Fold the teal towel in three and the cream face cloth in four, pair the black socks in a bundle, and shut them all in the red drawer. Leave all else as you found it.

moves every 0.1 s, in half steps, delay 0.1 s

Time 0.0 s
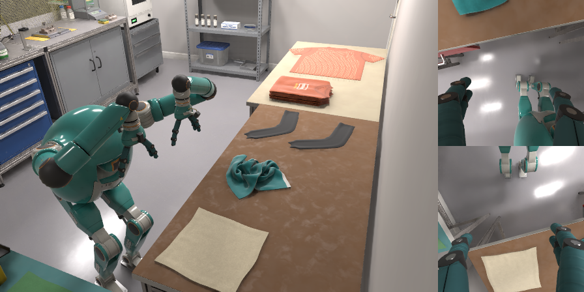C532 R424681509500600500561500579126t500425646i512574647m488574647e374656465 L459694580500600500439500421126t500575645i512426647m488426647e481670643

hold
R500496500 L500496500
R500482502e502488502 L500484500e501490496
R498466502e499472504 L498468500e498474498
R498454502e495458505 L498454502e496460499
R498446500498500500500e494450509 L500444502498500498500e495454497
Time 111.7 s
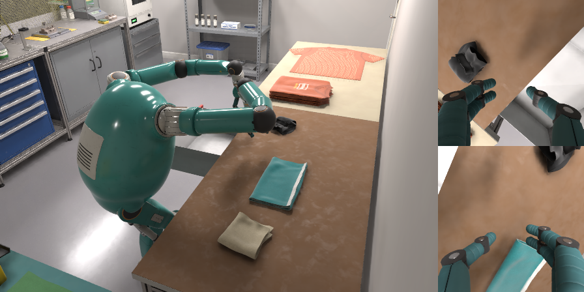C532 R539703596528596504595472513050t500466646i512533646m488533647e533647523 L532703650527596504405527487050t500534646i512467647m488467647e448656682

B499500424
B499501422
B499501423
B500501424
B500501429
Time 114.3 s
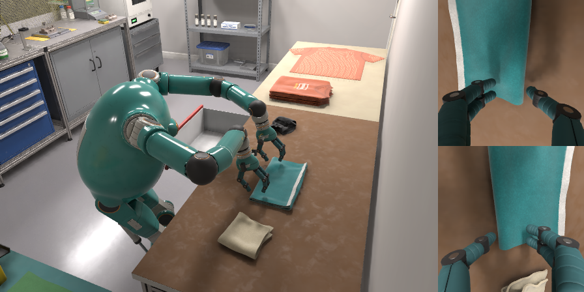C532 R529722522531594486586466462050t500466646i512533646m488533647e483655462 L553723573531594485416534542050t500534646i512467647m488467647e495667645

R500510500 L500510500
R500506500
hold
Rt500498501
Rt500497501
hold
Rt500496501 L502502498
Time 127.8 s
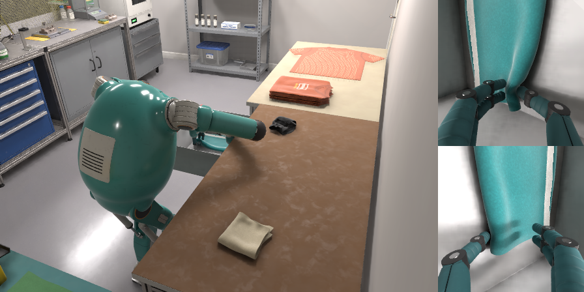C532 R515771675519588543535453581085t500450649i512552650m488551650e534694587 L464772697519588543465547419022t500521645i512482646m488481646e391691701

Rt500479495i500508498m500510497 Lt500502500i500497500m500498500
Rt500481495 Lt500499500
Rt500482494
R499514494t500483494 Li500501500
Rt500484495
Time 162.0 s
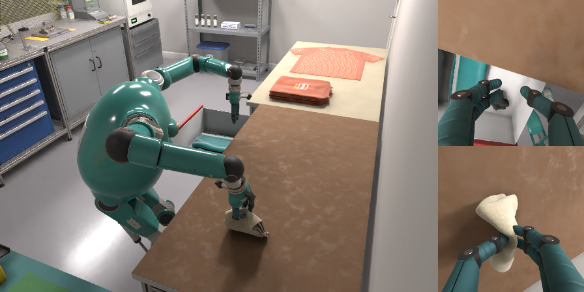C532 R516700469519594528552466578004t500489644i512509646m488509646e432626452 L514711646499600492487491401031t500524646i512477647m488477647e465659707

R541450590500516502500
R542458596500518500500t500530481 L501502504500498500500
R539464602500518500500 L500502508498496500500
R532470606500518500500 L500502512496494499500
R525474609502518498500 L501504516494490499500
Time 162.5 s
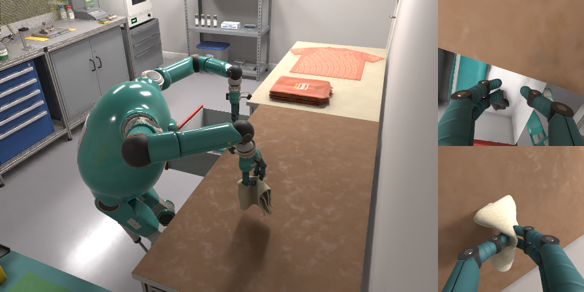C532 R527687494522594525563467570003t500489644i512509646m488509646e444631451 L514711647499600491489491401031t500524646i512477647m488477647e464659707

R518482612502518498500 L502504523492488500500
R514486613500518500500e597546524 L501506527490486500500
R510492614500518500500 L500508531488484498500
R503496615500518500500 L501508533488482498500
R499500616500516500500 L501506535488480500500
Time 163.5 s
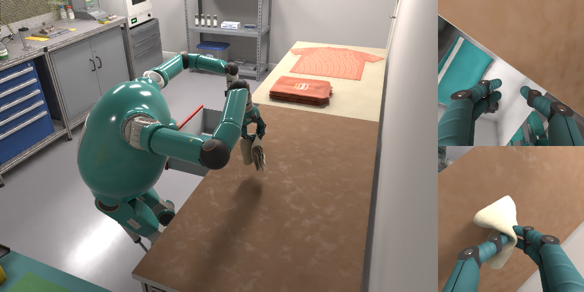C532 R531682555529594517581466548003t500489644i512509646m488509646e495650477 L514715662506596473517473405031t500524646i512477647m488477647e447657717

R497500583500512498500 L501504527492486498500
R498500559502508498500 L500504518494490501500
R500500531502504500500 L500502508496494499500
hold
L498500500500500500500
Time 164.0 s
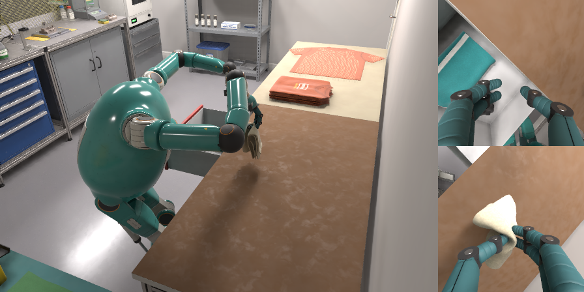C532 R530682575531594514585466540002t500489644i512509646m488509646e505648495 L514716668510594467528466410031t500524646i512477647m488477647e441656719

hold
L500500500
hold
R500500498
R500500498500502500500 L502500498
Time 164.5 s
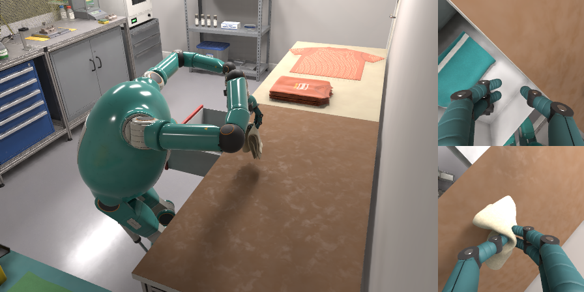C532 R530682575531594515585466540002t500489644i512509646m488509646e505649495 L514716668510594467528466410031t500524646i512477647m488477647e441656719

hold
hold
hold
hold
B500500506
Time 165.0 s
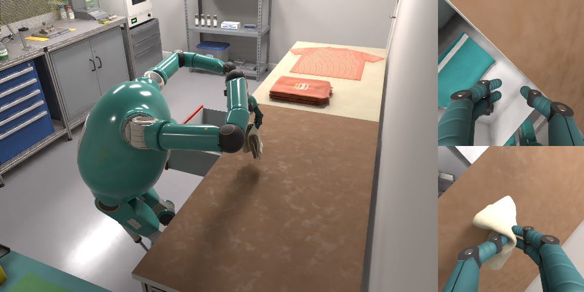C532 R530682575531594514585466540002t500489644i512509646m488509646e505648495 L514716668510594467528466410031t500524646i512477647m488477647e441656719

B500500517
B500500530
B500500542
R500500500 B500499552
B500499560
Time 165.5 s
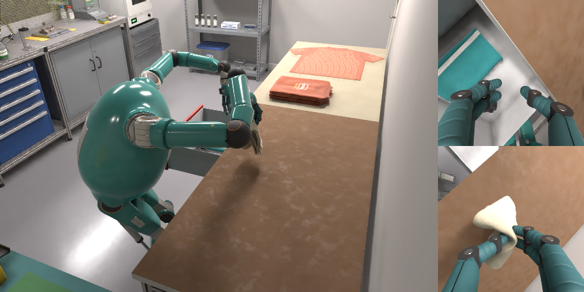C532 R530682585529594517582466547002t500489644i512509646m488509646e511648504 L507716677513594468535466413031t500524646i512477647m488477647e430656722

B500500568
B500500573
B500500576
B500499578
B500499577
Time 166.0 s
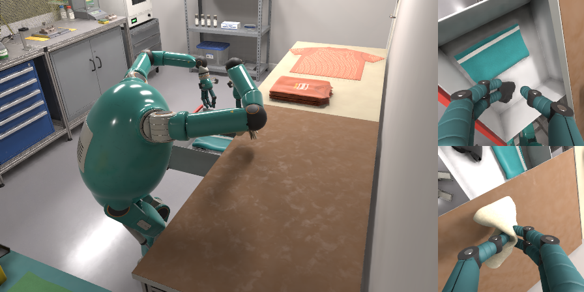C532 R525682617524594524567466566002t500489644i512509646m488508646e528649534 L479716700520594473556466425031t500524646i512477647m488477647e393656724

B500499575
B500500570
R500500500500498500500 B500500563
B500500556
B500500547
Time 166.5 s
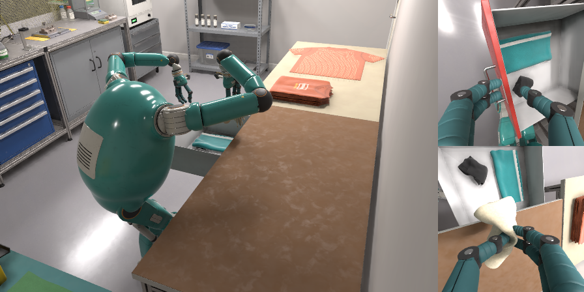C532 R511682648517594529547466581002t500490644i512509646m488508646e536648568 L444716716527594479574466442031t500524646i512477647m488477647e355656715

B500500536
B500500525
B500500512
hold
hold
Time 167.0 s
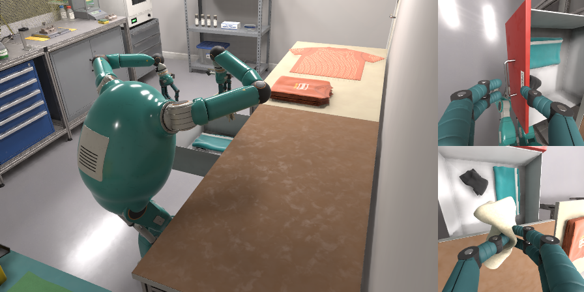C532 R502682661513594531537466587002t500490644i512509646m488508646e537649584 L428716720529594483581466452031t500524646i512477647m488477647e339656708

B500500500
hold
hold
hold
hold
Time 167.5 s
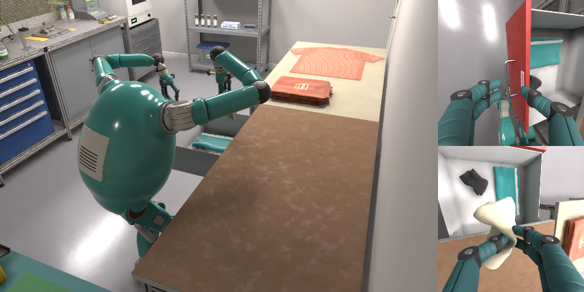C532 R503682661513594531537466587002t500490644i512509646m488508646e537649584 L428716720529594483581466452031t500524646i512477647m488477647e339656708

R502522502
R503548507
R504576509
R504594511502500498500
R504606513
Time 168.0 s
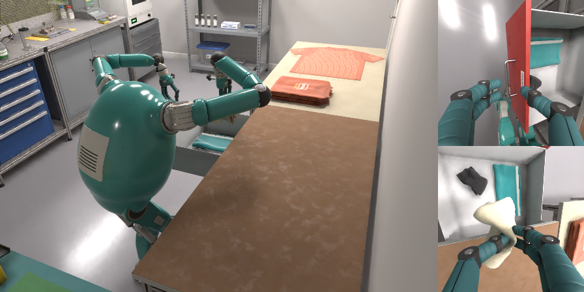C532 R503692662513594531537466587002t500490644i512509646m488508646e537654584 L428716720529594483581466452031t500524646i512477647m488477647e339656708

R504608513502500498500
R505610513502500498500e499556496
R505610513e496554497
R504608511502498498500e495556497
R502606509e493556494
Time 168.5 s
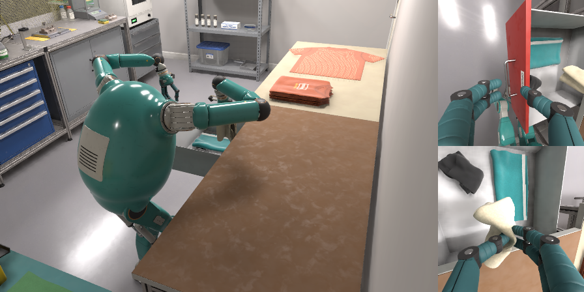C532 R504721665514593533537464586002t500490644i512509646m488508646e537669584 L428716720529594483581466452031t500524646i512477647m488477647e339656708

R500596502502500498500e491552494
R497588493e492548488
R493576482e495540485
R491564474
R485550462
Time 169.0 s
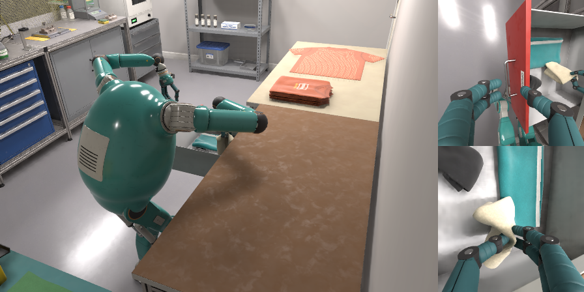C532 R504746665515593534536463586002t500490644i512509646m488508646e535683582 L428716720529594483581466452031t500524646i512477647m488477647e339656708

R479540453
R478536447502500500500
R478536447
R478540449
R481542453
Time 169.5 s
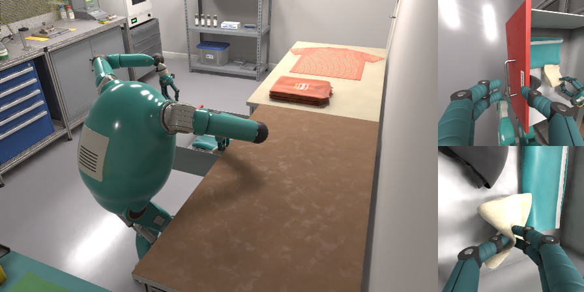C532 R498758652514593535536462585002t500490644i512509646m488508646e535690573 L428716720529594483581466452031t500524646i512477647m488477647e339656708

R482544458
R482544460e494520478
R484538466
R489528473
R495516485
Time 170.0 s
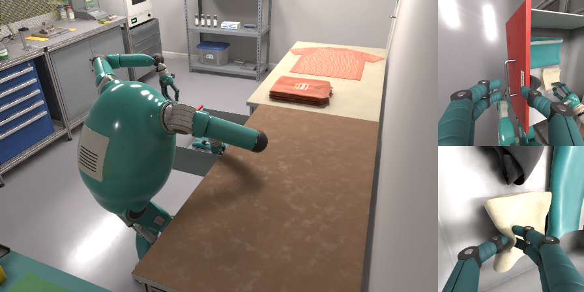C532 R494769641514593535536462585002t500490644i512509646m488508646e533696566 L428716720529594483581466452031t500524646i512477647m488477647e339656708

hold
hold
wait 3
R500500502
hold
R498500502
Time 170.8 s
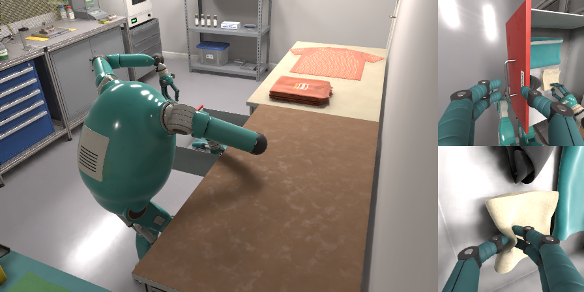C532 R493771639514593535536463585002t500490644i512509646m488508646e533697565 L428716720529594483581466452031t500524646i512477647m488477647e339656708

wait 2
Rt500529482i500476487
Rt500520489i500484492m500485492
Rt500502498i500501498m500502498
Rt500488502i500513501m500513501
Rt500486502i500514501m500514501
Rt500485502i500513501m500513501
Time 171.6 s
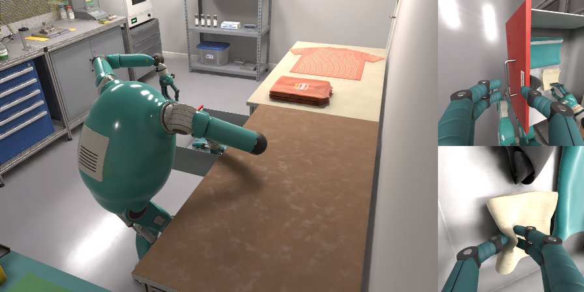C532 R493771639514593535536463585009t500487644i512513646m488513646e533698565 L428716720529594483581466452031t500524646i512477647m488477647e339656708

Rt500493500i500506500m500506500
Rt500499500i500501500m500501500
hold
R500498498
Rt500501500
hold
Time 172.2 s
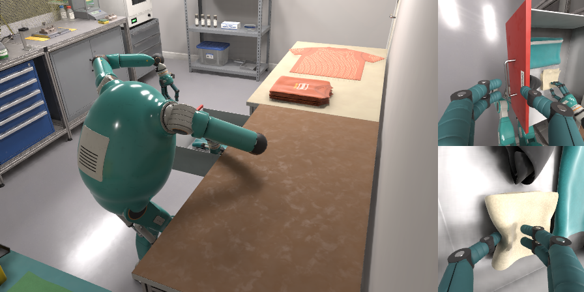C532 R493771639514593535536463585031t500475646i512524647m488523647e533698565 L428716720529594483581466452031t500524646i512477647m488477647e339656708

hold
R498500498
R499500496498500500500
R495494487494500501500
R490488478487500504500
R487482473484500507500
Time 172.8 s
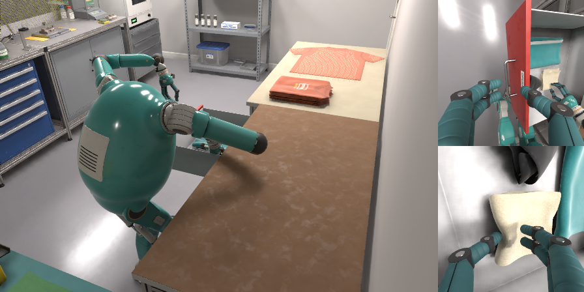C532 R492770637514594532536465586031t500476645i512524647m488523647e533697565 L428716720529594483581466452031t500524646i512477647m488477647e339656708

R484474468484500507500
R485450473487500505500
R493430484489500504500e516456511
R494418489491498504500e518446514
R500406492493500503500t500493501
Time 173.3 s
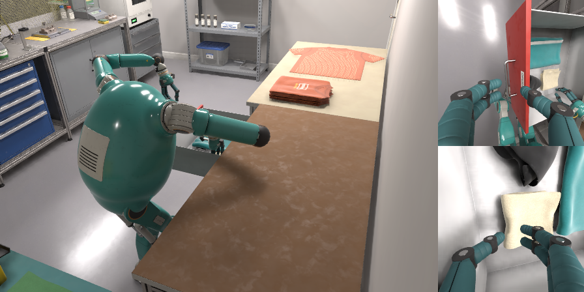C532 R490758633509598519538479590025t500481645i512523647m488523647e536690568 L428716720529594483581466452031t500524646i512477647m488477647e339656708

R506396493495500503500t500492501
R509388496
R516386501t500499500
R523388498498498500500
R535390491498496500500t500502500e512420472
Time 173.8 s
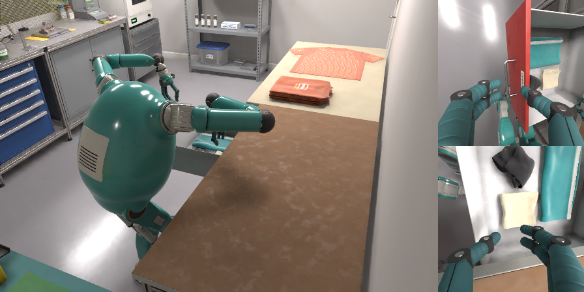C532 R493729632507598516538482591032t500474646i512523647m488523647e540673569 L428716720529594483581466452031t500524646i512477647m488477647e339656708

R546396483500492500500
R558406473500488500500
R568416465498486500500
R573424460498486500500
R569432461500486502500
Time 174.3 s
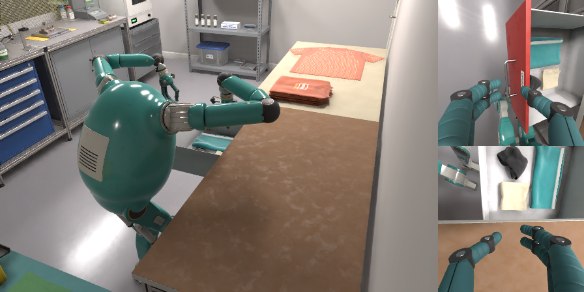C532 R508703626506598516529482594030t500476646i512523647m488523647e542654554 L428716720529594483581466452031t500524646i512477647m488477647e339656708

R555448470500488502500
R537466479500492500500
R520482490
hold
hold
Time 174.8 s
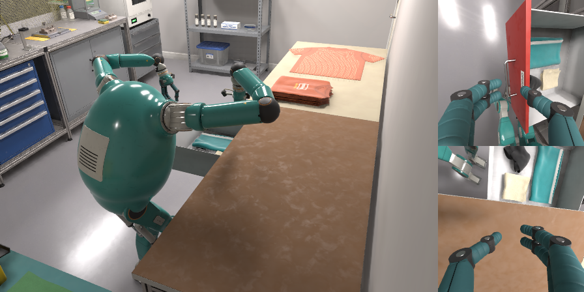C532 R519693620504598517522482596030t500476646i512523647m488523647e539646539 L428716720529594483581466452031t500524646i512477647m488477647e339656708

hold
hold
L506522509494498489500
L514548521487494475500
L520574531479492463500
L527588540475490452500
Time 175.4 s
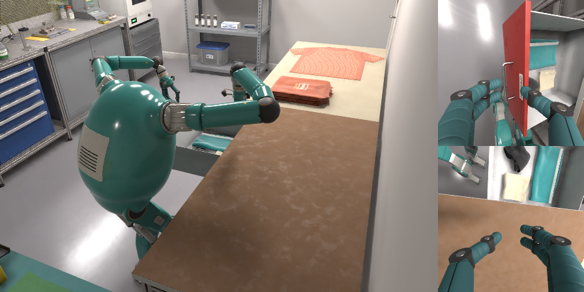C532 R519693620504598517522482596030t500476646i512523647m488523647e539646539 L429721722537590479578457455031t500524646i512477647m488477647e338659708

L530598543475488450500
L532600541477486452500
L538590526483490462500
L541574508489492475500
L547554491494496489500
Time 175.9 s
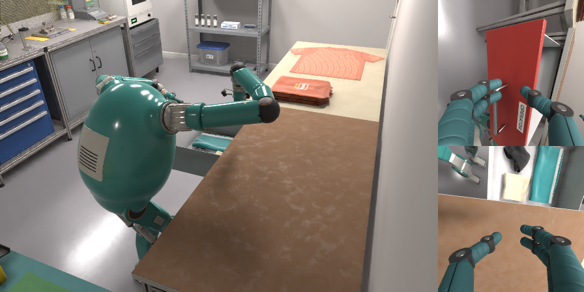C532 R519693620504598517522482596030t500476646i512523647m488523647e539646539 L438745731572562468556421475030t500524646i512477647m488477647e341684706

L548540483
L545524480
L538512481
L538502481
L543500480t500503501
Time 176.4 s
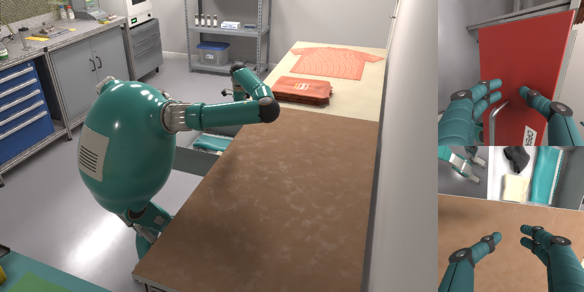C532 R519693620504598517522482596030t500476646i512523647m488523647e539646540 L449755728575557468553418478028t500522645i512477647m488477647e350694705

L556500475t500504501
L572500468
L586498460t500506502
L595498456
L597498454t500507502e573502504
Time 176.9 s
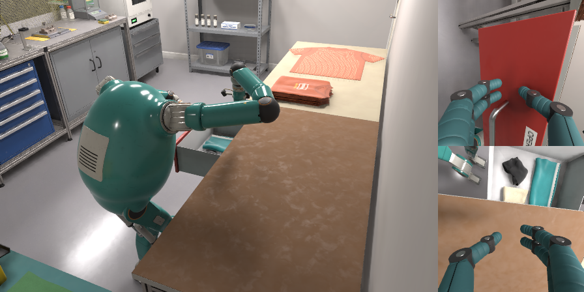C532 R519693620504598517522482596030t500476646i512523647m488523647e539646540 L465755721575557468553418478027t500521644i512477647m488477647e359697706

L597498454t500507502
L597496456t500507502
L597496456
L599496457t500507502
L599496457t500508502
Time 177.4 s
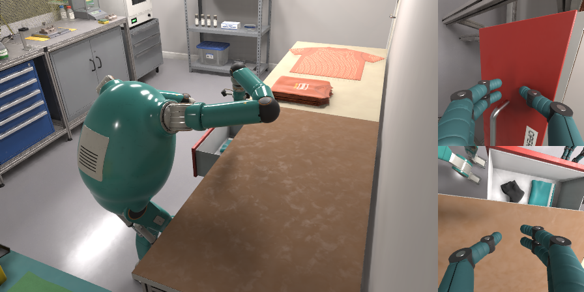C532 R519693620504598517522482596030t500476646i512523647m488523647e539646540 L490755710575557468553418478029t500522645i512477647m488477647e379698706

L599494457
L597494456
L596494458
L592496459
L574496466
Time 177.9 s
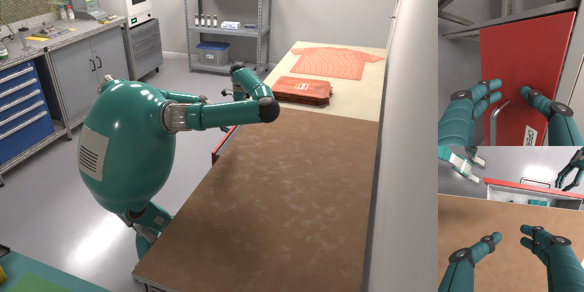C532 R519693620504598517522482596030t500476646i512523647m488523647e539646540 L515755700575557467553418478030t500524646i512477647m488477647e403699698

L554496476
L527496487
L509498496
Lt500502500
Lt500500499
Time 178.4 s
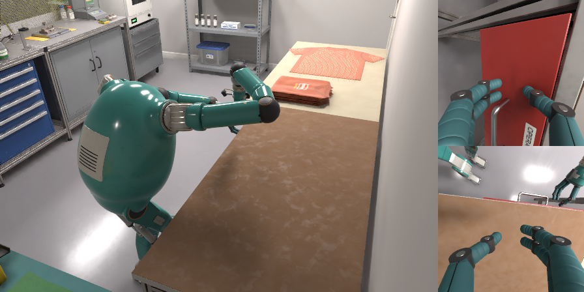C532 R519693620504598517522482596030t500476646i512523647m488523647e539646540 L526755695575557468553418478035t500529647i512477647m488477647e415698691

Lt500499499
Lt500497499
Lt500496500
L500500502t500496500
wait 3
L502500498
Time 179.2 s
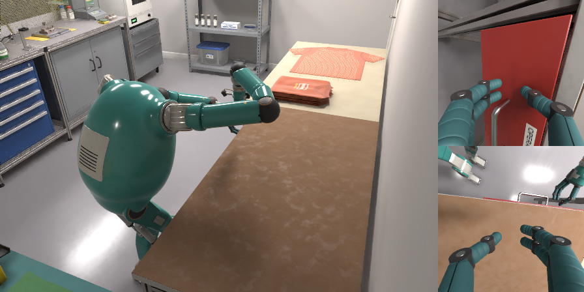C532 R519693620504598517522482596030t500476646i512523647m488523647e539646540 L526755695575557468553418478031t500524646i512477647m488477647e415698691

L507500497
L509498496
L511498496
L511500496502500498500
L513500495
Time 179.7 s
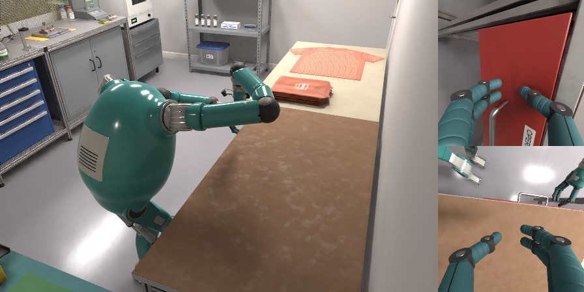C532 R519693620504598517522482596030t500476646i512523647m488523647e539646540 L528755694575557468553418478029t500523645i512477647m488477647e417697690

L513500495500500500500
L511500494
L511500494t500502500
L514500493
L516500491t500505501
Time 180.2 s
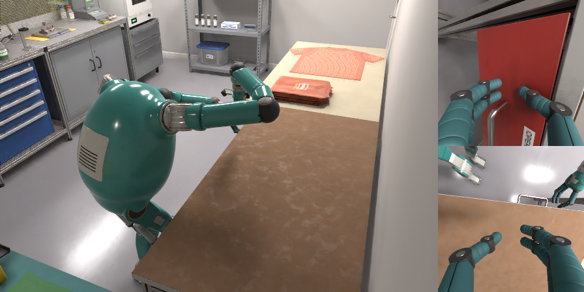C532 R519693620504598517522482596030t500476646i512523647m488523647e539646540 L531754693576557468552418478026t500520644i512477647m488477647e420697688

L516502491t500508503
L502502500t500510504
L498502498t500513505
Lt500513504
Lt500513503
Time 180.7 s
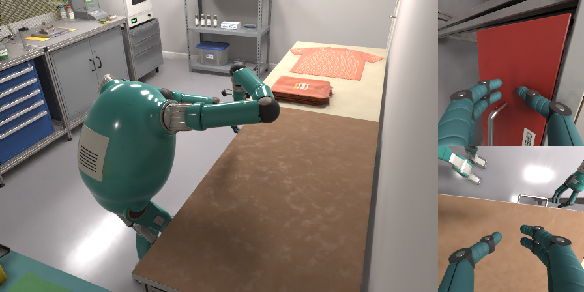C532 R519693620504598517522482596030t500476646i512523647m488523647e539646540 L531755694576557468552418477026t500519644i512477647m488477647e421697687

Lt500514503
Lt500514503
Lt500515503
L492494498
L470490508t500516504
L443484521
L418478534t500500501
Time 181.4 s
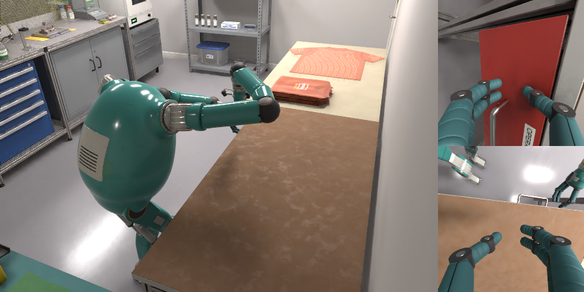C532 R519693620504598517522482596030t500476646i512523647m488523647e539646539 L528754694576557468552418477038t500531647i512477647m488477647e416697691

L409464539t500491498
L413446536t500490498
L422430531t500493498
L433424529t500496499
L446432524
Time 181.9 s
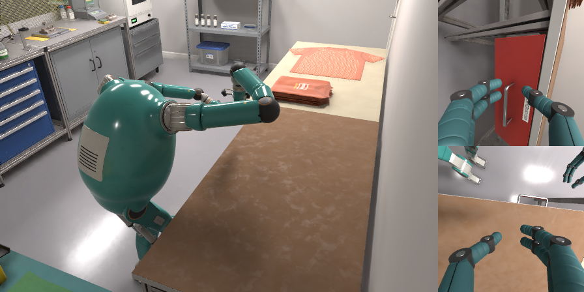C532 R519693620504598517522482596030t500476646i512523647m488523647e539646539 L506742703576557469552418477032t500526646i512477647m488477647e391691707

L460448516
L476468509
hold
hold
hold
